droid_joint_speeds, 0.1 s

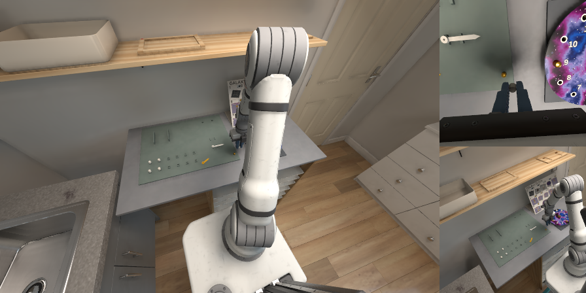R joints 24 24 124 1 32 -20, 451 -172 83, 1 1 -100, -9 -100 -1, 12. Torso joints 578. Base. Head -21 50. Camera -4 122 705, 60 -23 -76, -36 -93 0

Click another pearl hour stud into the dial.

[0.49, 0.08, -0.14, -0.08, 0.05, -0.42, 1.00, 0.000, 0.000, 0.000, 0.00, 0.00, 0.00]
